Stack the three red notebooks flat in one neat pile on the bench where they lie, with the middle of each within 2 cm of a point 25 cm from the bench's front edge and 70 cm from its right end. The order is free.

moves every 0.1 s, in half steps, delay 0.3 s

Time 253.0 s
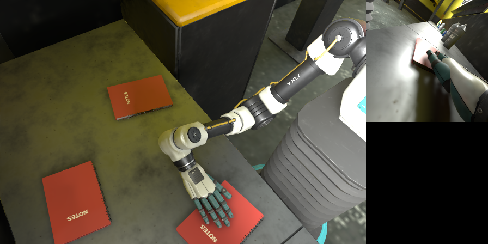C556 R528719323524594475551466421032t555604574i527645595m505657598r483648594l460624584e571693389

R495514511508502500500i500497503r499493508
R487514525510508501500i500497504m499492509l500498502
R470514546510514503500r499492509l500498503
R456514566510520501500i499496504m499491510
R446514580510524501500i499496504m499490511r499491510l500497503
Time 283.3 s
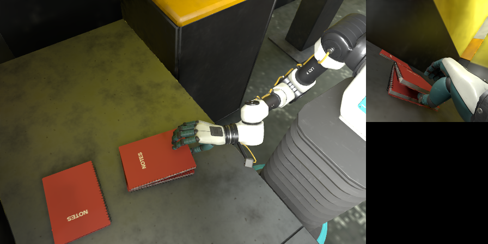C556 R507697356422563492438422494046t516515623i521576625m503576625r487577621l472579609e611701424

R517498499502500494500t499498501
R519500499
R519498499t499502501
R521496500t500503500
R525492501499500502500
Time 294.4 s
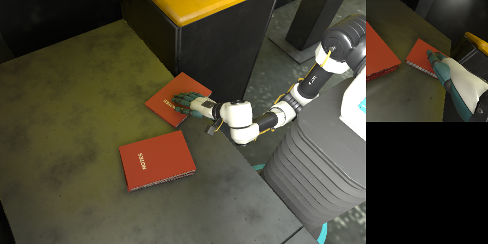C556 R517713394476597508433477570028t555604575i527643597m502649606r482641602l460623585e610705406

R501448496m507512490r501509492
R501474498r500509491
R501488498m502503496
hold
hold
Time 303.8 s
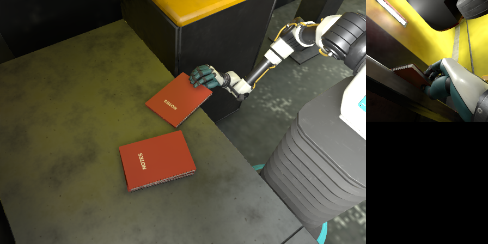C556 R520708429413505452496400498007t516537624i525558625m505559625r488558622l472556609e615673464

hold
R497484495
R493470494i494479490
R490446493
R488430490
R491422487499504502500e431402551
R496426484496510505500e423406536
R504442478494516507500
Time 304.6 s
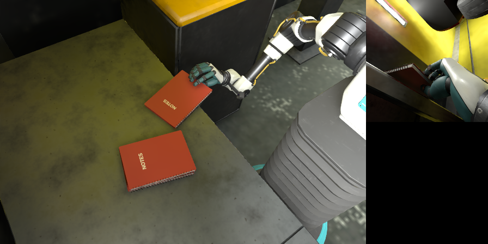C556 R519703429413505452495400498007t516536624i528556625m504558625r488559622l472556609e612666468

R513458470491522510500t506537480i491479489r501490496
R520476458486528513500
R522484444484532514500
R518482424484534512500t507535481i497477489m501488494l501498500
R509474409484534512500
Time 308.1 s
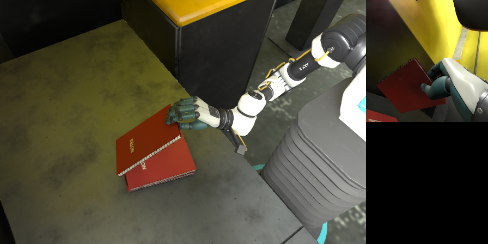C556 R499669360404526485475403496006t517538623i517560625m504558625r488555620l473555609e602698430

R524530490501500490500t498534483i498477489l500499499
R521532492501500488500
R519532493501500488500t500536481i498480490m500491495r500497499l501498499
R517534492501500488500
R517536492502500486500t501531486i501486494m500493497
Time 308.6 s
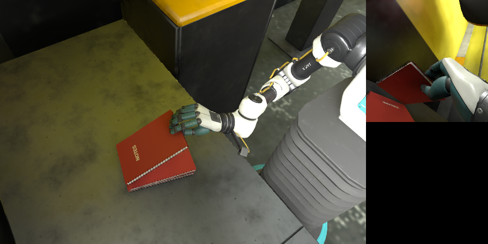C556 R502678359407532483468405494007t515535624i522557625m505557625r488557621l472556609e607698430

R512530493504500487500t502513496i504494498m500498499r500499500l501500500
R508524494501500488500t502500500i503501501m501501501r500501500l500502500
R502520494501500488500t501498500i501504501m501504501r500503500l500503500
R497516495502502486500t501497499i500506500m500506500r500505500l499506500
R495510496502502486500t501487499i500518500m500516500r500513500l499518500
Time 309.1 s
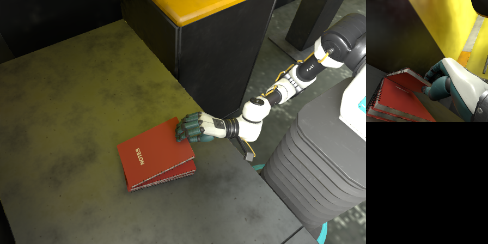C556 R506687358411543485458410492008t512533624i520555624m504556624r487557621l473556609e613699428

R497508495501502488500t502484499i500517501m499516501l499518501
R499506496501502488500t502486499r500512501l500514500
R500506494502502486500r500508501l501506500
R501502496502502486500
R503502497502500486500t501499500m500501500
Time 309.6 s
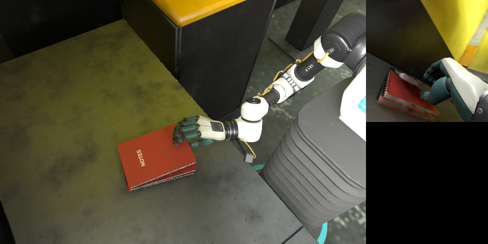C556 R506692357416553486448415492039t514518624i520572625m505571625r487569621l472573609e610699428

R503502497502500486500t501499501
R505500497504500487500i500501500
R509498498503500488500t500498501
R513496499501500490500t500498501
R516496501500500492500
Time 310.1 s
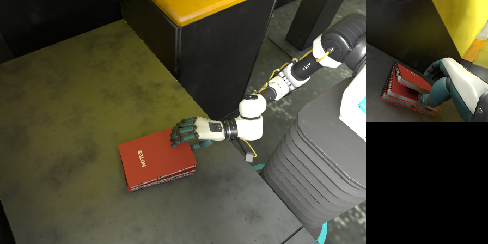C556 R506694357423562488438422491046t516515623i521575625m504576625r487576622l473579609e606698430

R518496501502500494500
R518498501501500496500t499499501
R518500501
R523498500
R527494501499500502500t500502500
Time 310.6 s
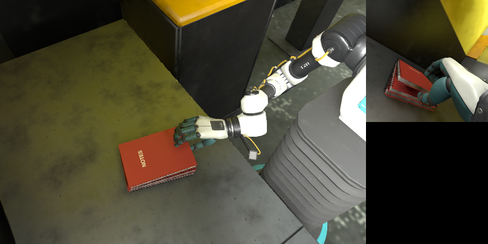C556 R509694357428569489432427490046t516516624i521576625m504576625r487576622l473579609e604697432

R529482502500500508500t500502499
R529468502499500512500
R525462501499500512500
R515466498499500512500
R507480496500500508500
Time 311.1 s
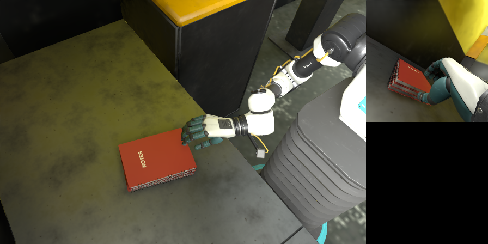C556 R515693358427568489433426490045t515516625i521576625m504576625r487576622l473579609e610697433

R501492496
hold
hold
hold
hold
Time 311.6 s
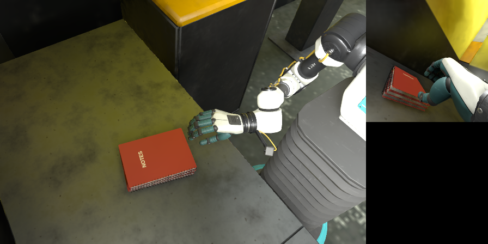C556 R519686358422561488439421491045t515517624i521576625m504576625r487576622l473579609e615698432

R494492507501506502500t500495500i500505500m500505500r500506500l500505500
R484484518501512504500t500487500i500513500m500513500r500513500l500511500
R472472533499518510500
R461460547500524515500
R456446560498532520500l500502499
R454436568495536524500
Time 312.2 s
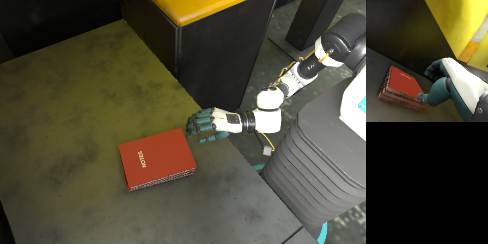C556 R517685361421560492440420493056t515512624i521582625m504582625r487583622l472585610e614698432

R462432566495536526500
R471436556493532523500
R482448543494524519500
R490464528496516513500
R498482516498510508500
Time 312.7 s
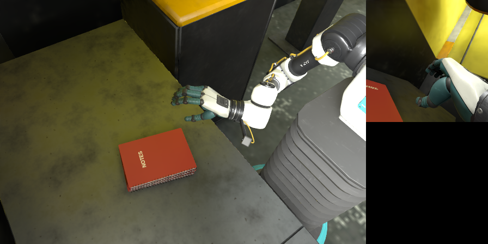C556 R506671377412546512455411510070t515504624i521589625m504589625r487589622l473588610e602696434

R501492504
hold
hold
hold
hold
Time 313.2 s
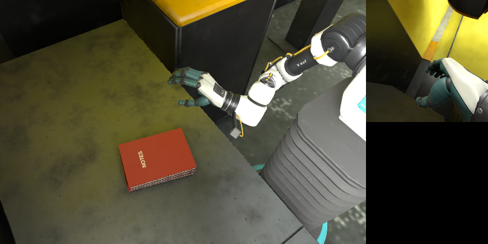C556 R503663385410537522467408519070t515504624i521589625m504589625r487589622l473588610e598695434

hold
hold
hold
hold
hold
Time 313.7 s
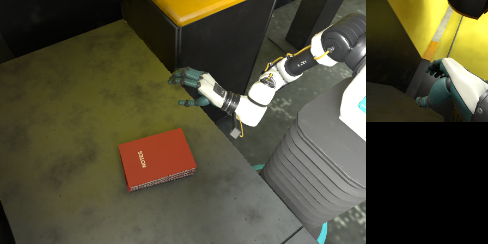C556 R503663385410537522467408519070t515504624i521589625m504589625r487589622l473588610e598695434

hold
hold
hold
hold
hold
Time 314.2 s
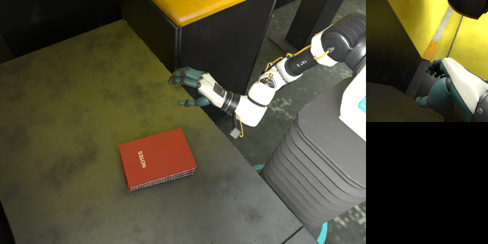C556 R503663385410537522467408519070t515504624i521589625m504589625r487589622l473588610e598696434

done
